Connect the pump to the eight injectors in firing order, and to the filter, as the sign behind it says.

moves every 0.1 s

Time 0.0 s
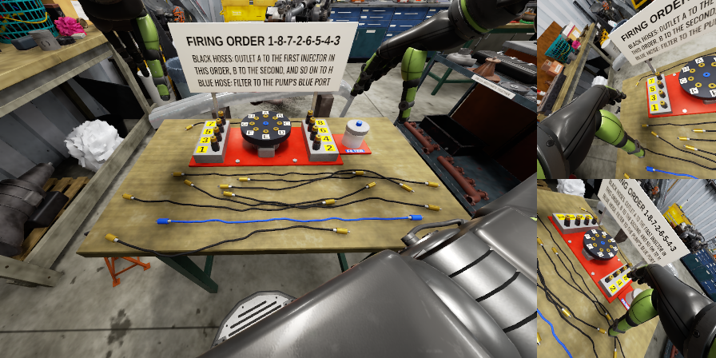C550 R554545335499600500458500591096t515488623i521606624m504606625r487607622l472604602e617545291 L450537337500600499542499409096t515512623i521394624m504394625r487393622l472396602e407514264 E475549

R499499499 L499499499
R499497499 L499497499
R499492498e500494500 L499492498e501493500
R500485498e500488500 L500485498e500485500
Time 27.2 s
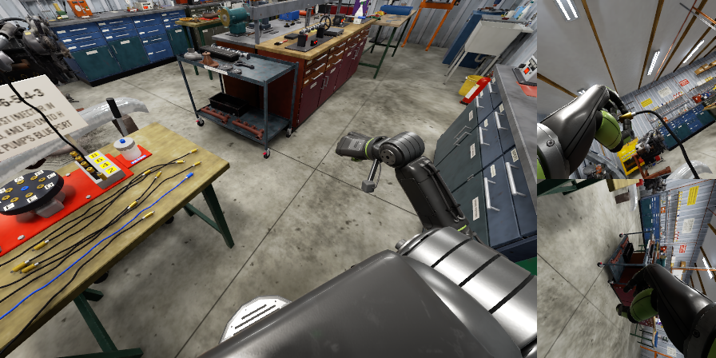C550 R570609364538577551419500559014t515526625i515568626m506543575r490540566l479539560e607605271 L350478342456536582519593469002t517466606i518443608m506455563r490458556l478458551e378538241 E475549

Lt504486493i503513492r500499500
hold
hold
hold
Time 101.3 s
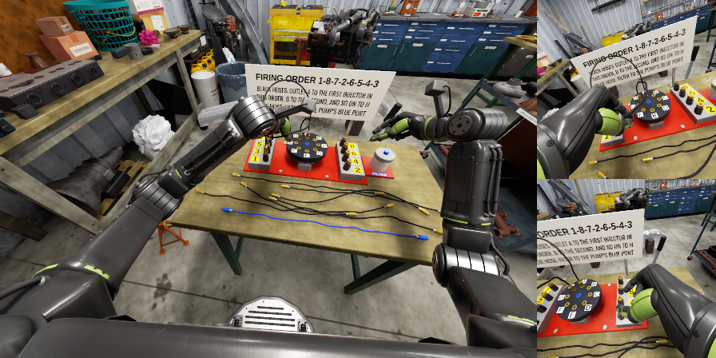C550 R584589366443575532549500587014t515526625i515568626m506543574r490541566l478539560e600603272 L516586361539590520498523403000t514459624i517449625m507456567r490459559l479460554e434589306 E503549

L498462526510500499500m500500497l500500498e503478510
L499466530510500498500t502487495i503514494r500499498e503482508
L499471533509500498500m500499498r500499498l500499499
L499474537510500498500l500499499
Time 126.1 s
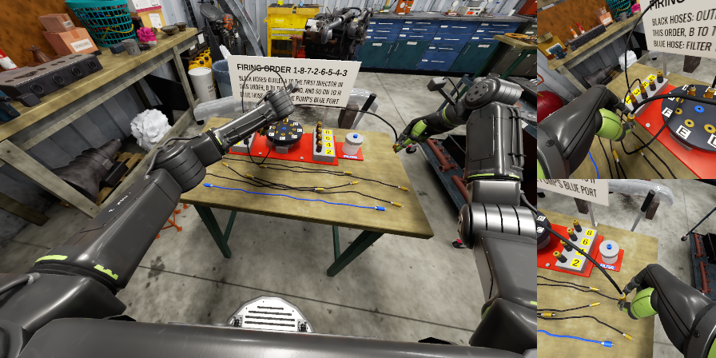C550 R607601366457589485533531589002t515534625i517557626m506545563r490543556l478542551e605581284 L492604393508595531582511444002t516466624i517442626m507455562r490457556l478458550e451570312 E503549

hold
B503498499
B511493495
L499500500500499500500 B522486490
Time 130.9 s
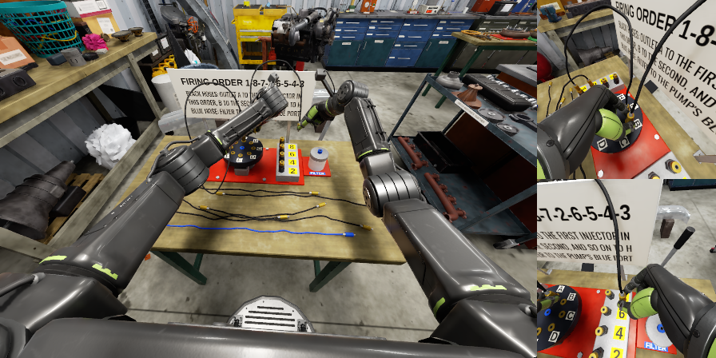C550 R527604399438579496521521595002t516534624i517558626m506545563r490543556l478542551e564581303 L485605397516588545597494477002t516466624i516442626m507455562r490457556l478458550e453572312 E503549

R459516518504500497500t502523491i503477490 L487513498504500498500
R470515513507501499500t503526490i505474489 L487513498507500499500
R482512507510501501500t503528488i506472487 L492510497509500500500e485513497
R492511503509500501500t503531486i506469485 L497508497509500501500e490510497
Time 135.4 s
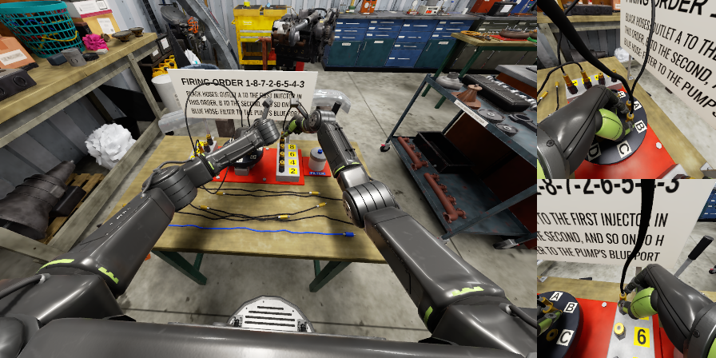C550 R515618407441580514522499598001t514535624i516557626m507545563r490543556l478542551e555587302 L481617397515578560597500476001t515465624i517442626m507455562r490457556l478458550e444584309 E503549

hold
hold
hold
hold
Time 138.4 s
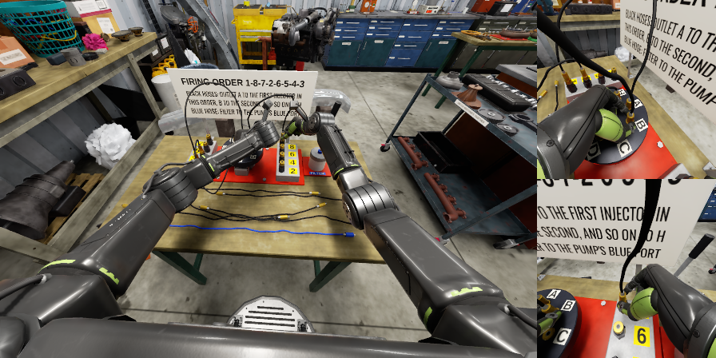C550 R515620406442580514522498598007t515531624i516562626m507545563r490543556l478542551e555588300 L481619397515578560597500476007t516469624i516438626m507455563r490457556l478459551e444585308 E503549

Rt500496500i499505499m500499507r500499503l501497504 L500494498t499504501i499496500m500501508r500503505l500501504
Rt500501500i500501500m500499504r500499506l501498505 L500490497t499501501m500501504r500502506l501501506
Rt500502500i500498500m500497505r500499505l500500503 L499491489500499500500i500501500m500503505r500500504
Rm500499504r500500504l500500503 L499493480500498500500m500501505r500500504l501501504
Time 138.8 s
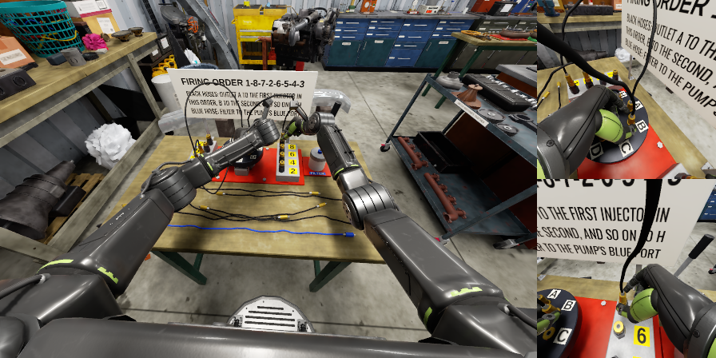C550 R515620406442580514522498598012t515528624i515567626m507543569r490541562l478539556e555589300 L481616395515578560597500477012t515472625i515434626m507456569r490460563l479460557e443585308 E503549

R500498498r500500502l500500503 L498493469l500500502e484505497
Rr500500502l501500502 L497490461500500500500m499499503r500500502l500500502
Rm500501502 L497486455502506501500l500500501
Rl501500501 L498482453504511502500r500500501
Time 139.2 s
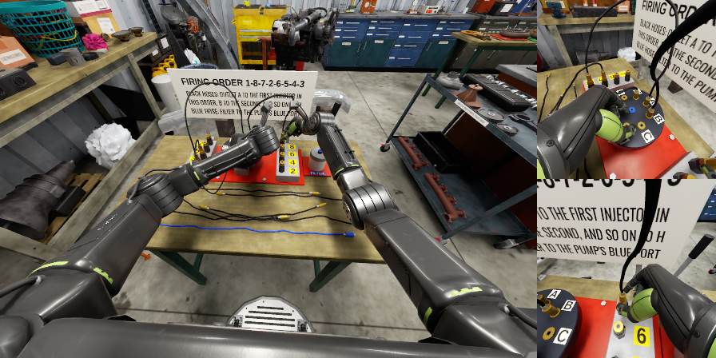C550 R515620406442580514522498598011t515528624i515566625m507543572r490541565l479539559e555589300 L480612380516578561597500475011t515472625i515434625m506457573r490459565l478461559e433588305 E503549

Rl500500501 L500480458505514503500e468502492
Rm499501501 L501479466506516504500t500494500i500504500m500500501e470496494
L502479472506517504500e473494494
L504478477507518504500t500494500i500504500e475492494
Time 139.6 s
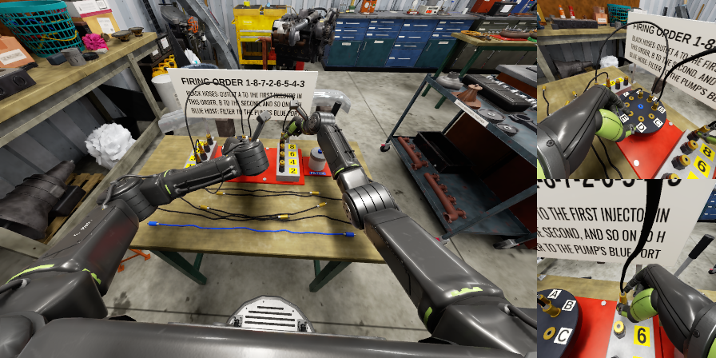C550 R515619406442580514522498598012t515528624i515566625m506543574r490541566l479539560e555588301 L481603365526573563588508454006t515468625i515437625m506457574r490460566l478461559e420587302 E503549

L505476481507518504500t499495500i500505500
L505475484506517504500t499495500
L507473488506517504500t500495500i501505500
L509472491507517503500t500494500i500505500
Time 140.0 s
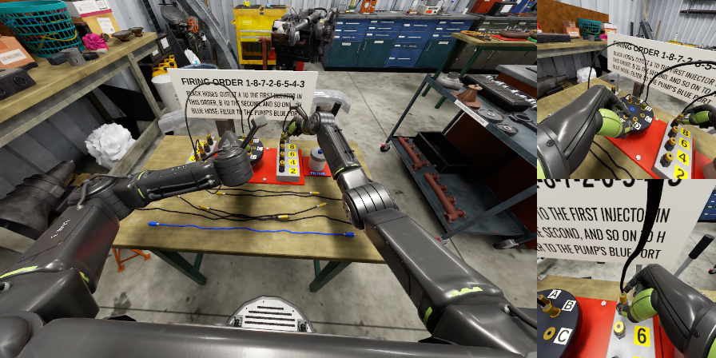C550 R515620406442580514522498598012t515528624i515566625m506544574r490541566l479539560e555588301 L483594358537570561575517436000t515463625i516441625m506457574r490460566l478461559e411583300 E503549

L510470496507517503500t500494499i500505500e484483498
L511468502507517504500i500505500e485480499
L513466510507518504500t500498499e489480500
L514467518506517503500t501489497i502511496m500500498r500500499l500500499e492482501
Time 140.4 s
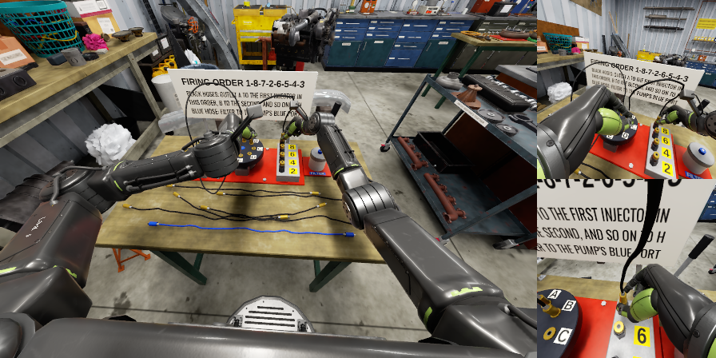C550 R515620406442580514522498598012t515528624i515566625m506544574r490541566l479539560e555588301 L489580359550566556552529420000t515458624i516446626m506457574r490460566l478461560e405575300 E503549

L513471530506516503500t502485495i503515494m500500497r500500497l501500497e495484502
L511475541506514503500t501494498i501505498m500500497e500486504
L509483548505511502500i500504499m500500497r500500497e508491507
L507490551503508501500t500496499i500503499m500500497r500500497l500500498e512491509
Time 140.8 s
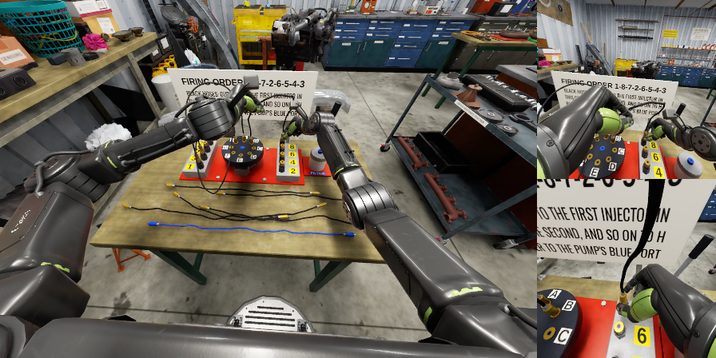C550 R515620406442580514522498598012t515528624i515566625m506544574r490541566l479539560e555588301 L494569375559564550533537413000t515457624i517446626m506457571r490460563l479461557e405569302 E503549

L505495553502506501500m500500497
L503498552502503500500t502483493i503517492r500499498l500499499
L502502550501501500500t504469485i506530484m500499498l500499499
L501504547t506463479i508535478m500500497r500499498l500499498
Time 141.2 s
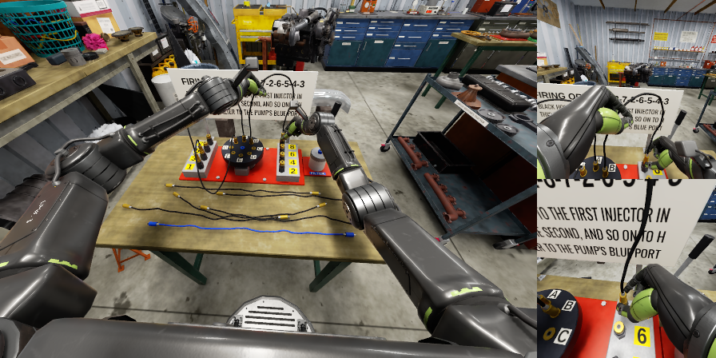C550 R515620406442580514522498598012t515528624i515566625m506544574r490541566l479539560e555589301 L495569398561563547527540412000t514456624i516447625m506456568r490459560l479460555e414566306 E503549

L501504538r500499497e526494511
L500503529m500500497l500499498e522492509
L500502522r500499498l500499498
L500502516500499499500t509467481m500499498r499499498
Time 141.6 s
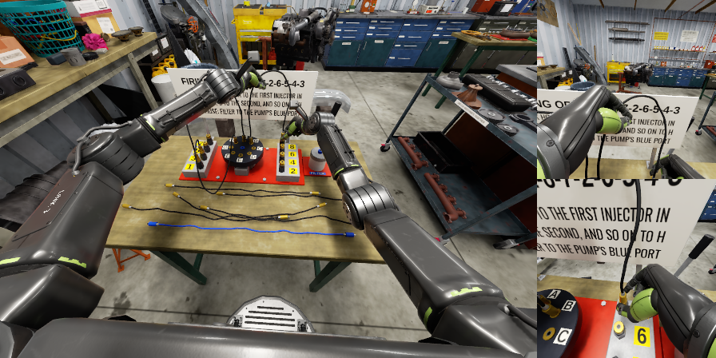C550 R515620406442580514522498598012t515528624i515566625m506544574r490541566l479539560e555589300 L495570411561563548527540412000t511454623i517448625m506456565r490458558l478459553e422563310 E503549

L500501508m500499498l500499498
L500500501500499500500
Lr500499499
L501499498
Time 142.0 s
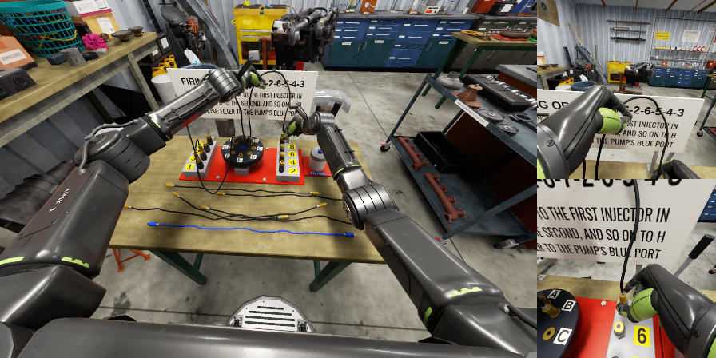C550 R515620406442580514522498598012t515528624i515566625m506544574r490541566l479539560e555589300 L495571414561563548528539412000t511454623i517448625m506455563r490457556l478458551e424563311 E503549

hold
R500497498t500498500i500501500 L500499495t508471484i506530482m500500501r500500501l500501501
R500494498 L499500488501501500500t506489494i502513493m500499503
R500489497 L497500479501502501500t504512500i499493499m500501506r500502505l501503505
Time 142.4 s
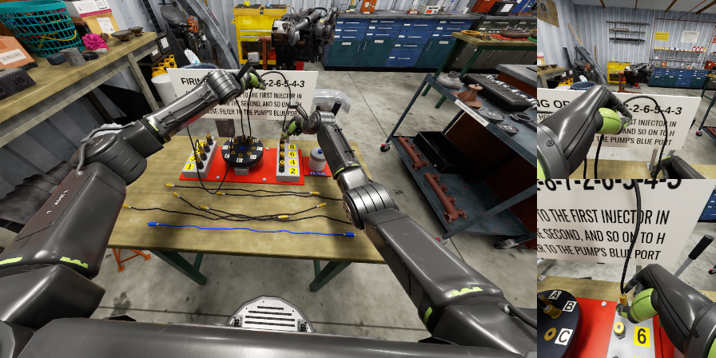C550 R515618406442580514522498598014t515526624i515567625m506544574r490541566l479539560e555588300 L495571411561563548527540413000t512455623i516447625m506455565r490457557l478459552e422564310 E503549

R502486497 L495501472t504520501i499485500m500502509r500503509l501502508
R507484497 L493501465500499500500t502517501e476507490
R516481496 L490503459498496499500m500500505
R523480495 L489505458496491498500i499496501m500500503r500500502
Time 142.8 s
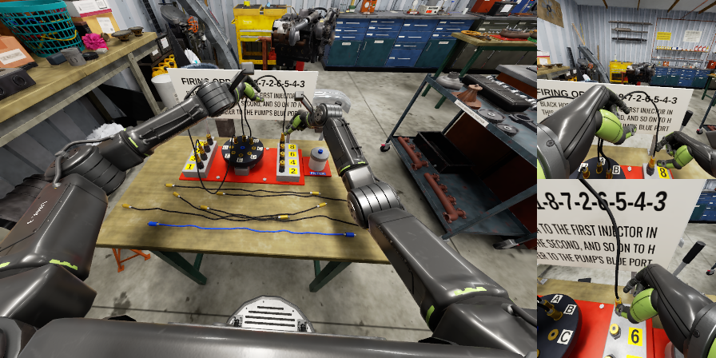C550 R520611406442580515522498598014t515526624i515567625m506544574r490541566l479539560e558588301 L491572396560563549531539413013t515473624i516433625m506456573r490460565l478461559e412567305 E503549

R527482493 L489505463494487497500
R526486491 L489505470494484497500
R523488490e518502497 L488506475493483497500
R520489488 L488507478493484496500
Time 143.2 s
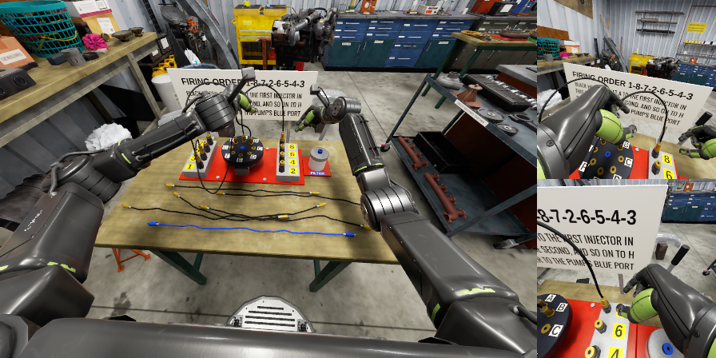C550 R530605403442580515522498597014t515526624i515567625m506544574r490541566l479539560e565589300 L485575384551565557552529420014t515474624i515432626m506457575r490460566l478461559e408571303 E503549

R517490486 L488508480493484496500e504500502
R515491483 L487508482493483497500m500500499e506500503
R514491482e518506492 L487509484493483497500
R513491480 L487512485493484497500
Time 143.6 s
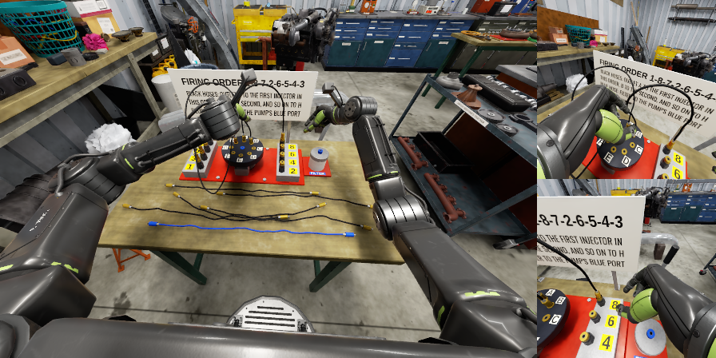C550 R537602396442580515522498597014t515526624i515567625m506544574r490541566l479539560e573593296 L479579377540568561572518433014t515474624i515432626m506457574r490460566l478461559e410573303 E503549

R511492478 L486514487493484497500
R510492475 L484515488493483497500
R510493473 L482517489493483497500
R509494470 L481521491493484497500
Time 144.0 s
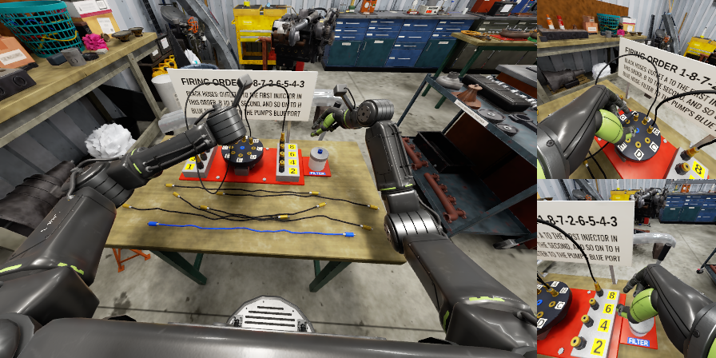C550 R541599385442580515523498597014t515526624i515567625m506544574r490541566l479539560e580598290 L471587373528573562587509451014t515474624i515432626m506457574r490460566l478461559e412576304 E503549

R508494467 L481524492494484497500e504508499
R507495462 L482526495494484497500
R507497457 L483527499494485497500
R505499457 L488525503495488498500
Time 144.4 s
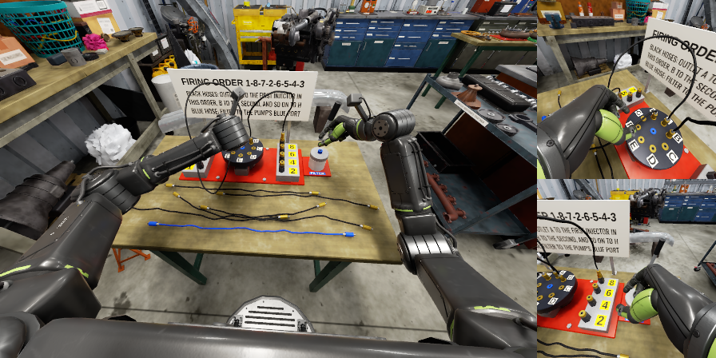C550 R545597369442580516523498597014t515526624i515567625m506544574r490541566l479539560e587605281 L463599372517578561596501472014t515474624i515432626m506457574r490460566l478461559e413581303 E503549

R503500461 L495519506497492499500
R502501468 L500513508498495499500
R501500475 L502509507499497499500
R500500482 L502506506
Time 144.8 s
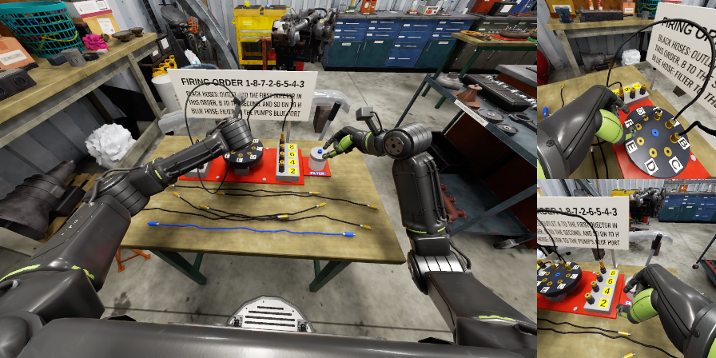C550 R546598358442580516523498597014t515526624i515567625m506544574r490541566l479539560e591610273 L463604375514579560598499478014t515474624i515432626m506457574r490460566l478461559e417584303 E503549

R500500486 L502504504500499500500
R500500490 L501502502
R500499495
hold
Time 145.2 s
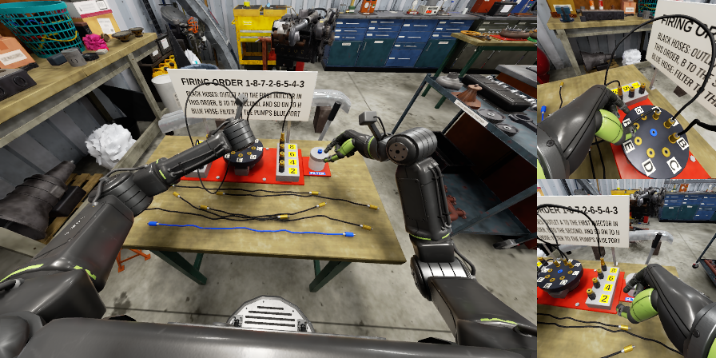C550 R546598354442580516523498597014t515526624i515567625m506544574r490541566l479539560e593611270 L463606376513579560598499479014t515474624i515432626m506457574r490460566l478461559e419584304 E503549

hold
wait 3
R499499500
hold
hold
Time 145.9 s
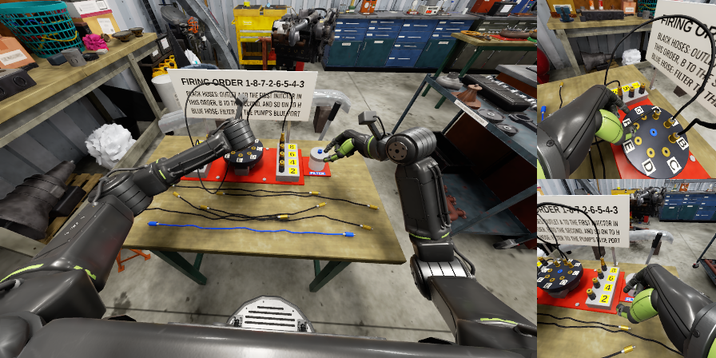C550 R546598354442580515523498597014t515526624i515567625m506544574r490541566l479539560e592611270 L463606376513579560598499479014t515474624i515432626m506457574r490460566l478461559e419584304 E503549

hold
L499500503
L498501507
L499505508
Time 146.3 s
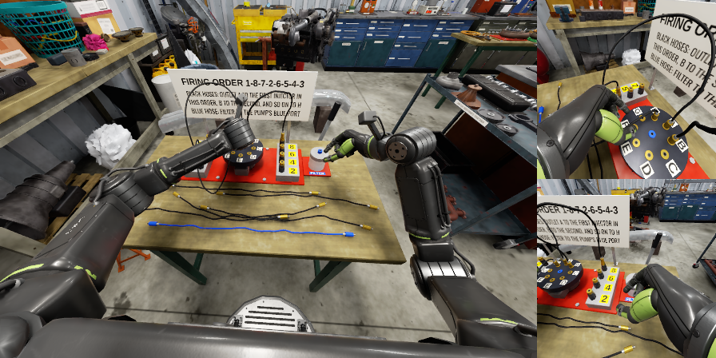C550 R546598354442580515523498597014t515526624i515567625m506544574r490541566l479539560e592611270 L463606378513579560598499479014t515474624i515432626m506457574r490460566l478461559e419584304 E503549

L501509508
L501509506
L501506505t500496501i500506500e504499502
L501504502
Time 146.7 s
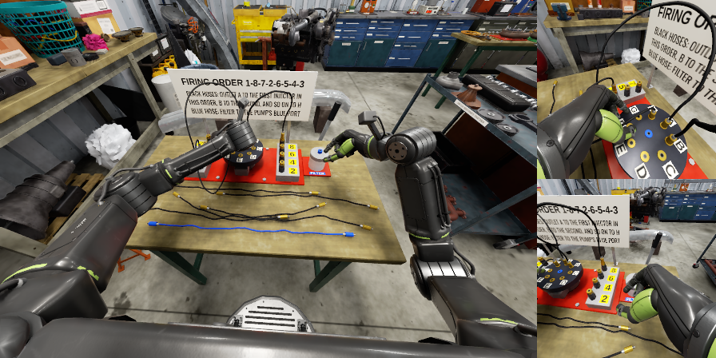C550 R546598354442580515523498597014t515526624i515567625m506544574r490541566l479539560e592611270 L464610381513579560598499479012t515472624i515435626m506457574r490460566l478461559e421585304 E503549

L500502501t500496500i500507499
Lt500494500i501507500
Lt500494500i501506500
Lt500495500i501505500
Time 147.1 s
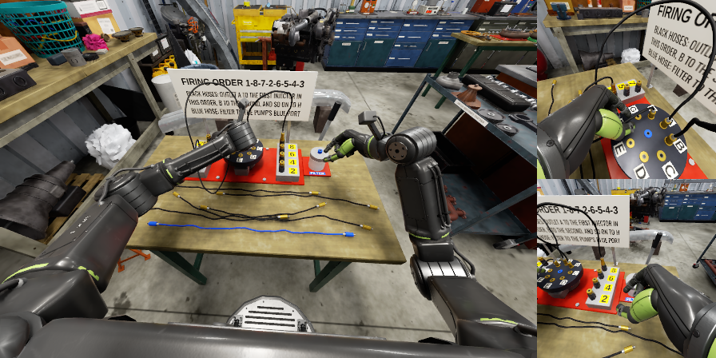C550 R546598354442580515523498597014t515526624i515567625m506544574r490541566l479539560e592611270 L464611382513579560598499479003t515467625i516442626m506457574r490460566l478461559e421585304 E503549

Lt500494500i501506500
L498499499t500494500i501506500
L492498500500502500500i501506499
L486498502500503500500t500493499i501508498
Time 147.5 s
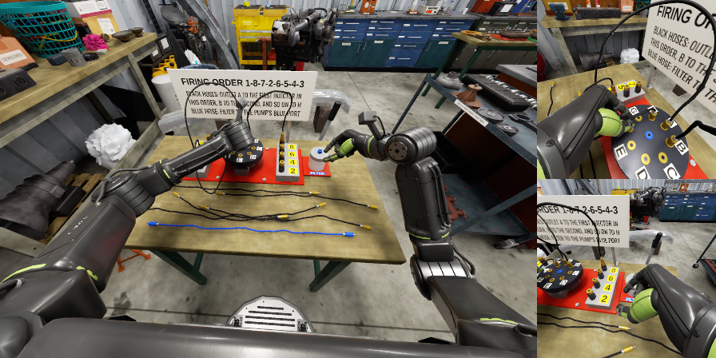C550 R546598354441580515523498597014t515526624i515567625m506544574r490541566l479539560e592611270 L463611382514579560598499478000t515463625i517446626m506457574r490460566l478461559e419585304 E503549

L481498504500504500500t500491499
L480499506500505500500t500494498i500505498
L481499508500505499500t501489496i502511496m500500499r500500499l501500499
L483499510500505499500t501484494i503517494m500500497r500500497l501500497
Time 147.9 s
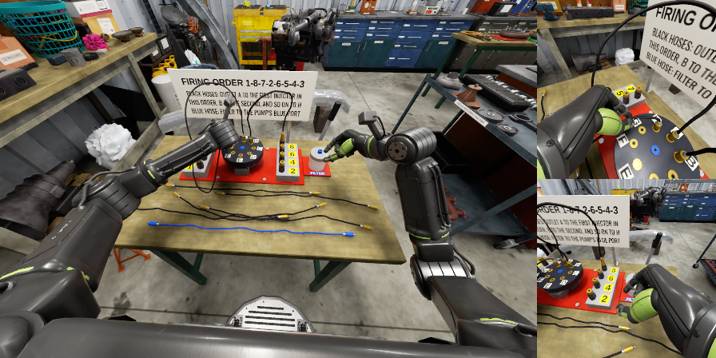C550 R546598354442580515523498597014t515526624i515567625m506544574r490541566l479539560e593611270 L455611385518579558596499472000t515461625i516446626m506457574r490460566l478461559e413584301 E503549

L484499512500505500500t501482493i503519493
L487499514500504500500m500500497r500500497e494493500
L489498517500503500500m500500497r500500497l501500498
L492498518500503500500m500500497l501499498
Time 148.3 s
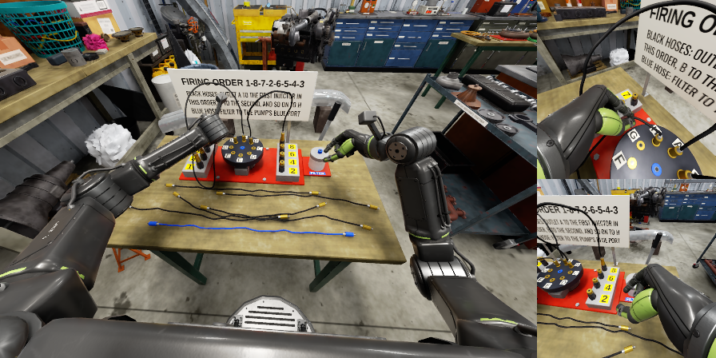C550 R546598354442580515523498597014t515526624i515567625m506544574r490541566l479539560e593611270 L449611391522579557594499466000t517461625i521448626m506457570r490460562l479461556e410582301 E503549

L495498518501503500500t499482493m500500497r500500497l500499498
L497498518501502500500m500500497r500500497l500500498
L500499519500502500500m500500497l500500498
L503499518m500500497r500499497l500499498
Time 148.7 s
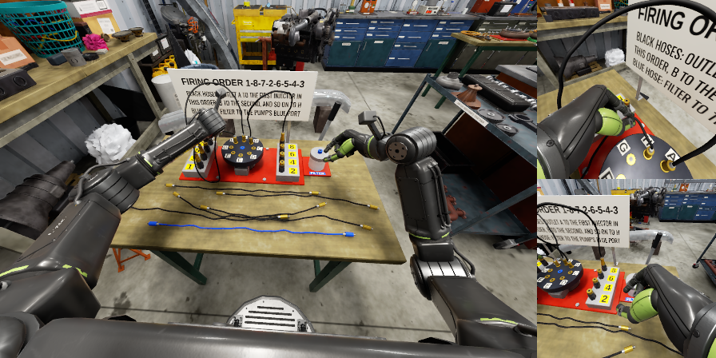C550 R546598354442580515523498597014t515526624i515567625m506544574r490541566l479539560e593611270 L448611401524579556592498462000t518461625i521448626m506457566r490460559l479460553e413580303 E503549

L505499515501501500500l500499498
L505500512501501500500m500499498
L503500509r500499499l500499499
L503499507
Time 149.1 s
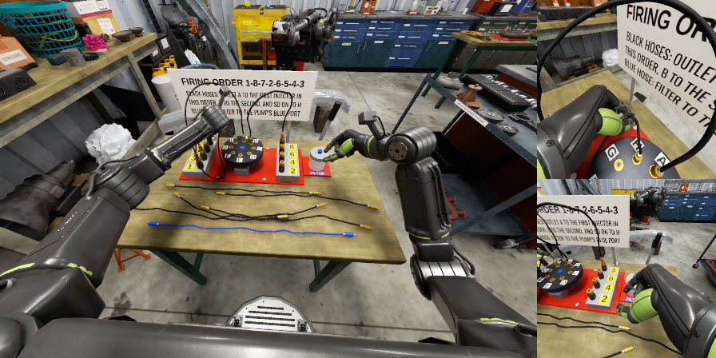C550 R546598354442580515523498597014t515526624i515567625m506544574r490541566l479539560e592611270 L450611406525579556592499461000t518461625i521448626m506456563r490459557l478459551e418580305 E503549

L501499503500500500500m500499499r499498499
hold
hold
hold
L499500502
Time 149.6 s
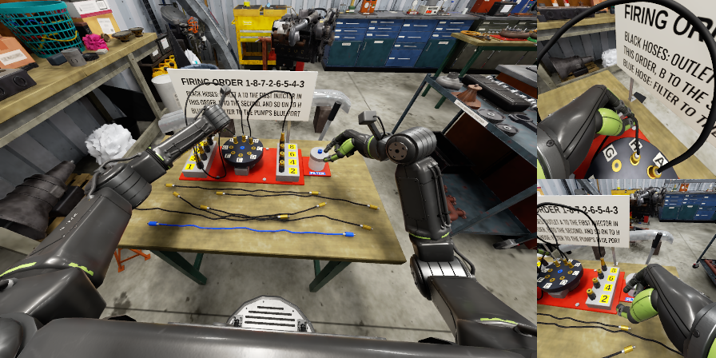C550 R546598354442580515523498597014t515526624i515567625m506544574r490541566l479539560e592611270 L451611407525579556592499460000t518461625i521448626m506455563r490457556l478458551e419579306 E503549

L499501504
R500499499 L499501505
L498501504
L497501502t499489496i498510496m500501503r500501502l500501501
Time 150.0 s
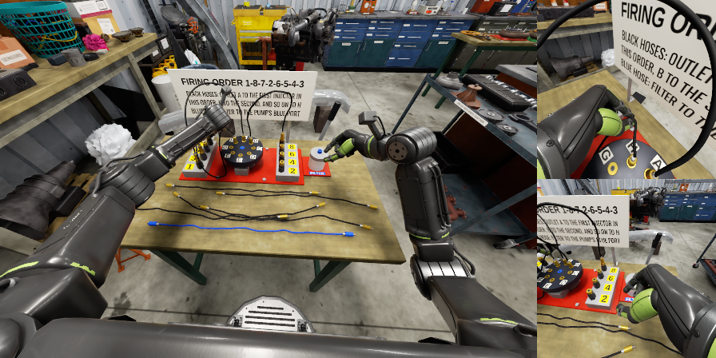C550 R546598354441580515523498597014t515526624i515567625m506544574r490541566l479539560e592611270 L451612409525579556592499460000t516461625i521450626m506455563r490457556l478458551e421579307 E503549

Lt499502498i496496499m500502507r500501503l501501502
Lt499510499i495485500m500501507r500502508l501502507
Lt501512500i496483500m500500506r500501505
Lt502512500i497485499m500500506l500501505
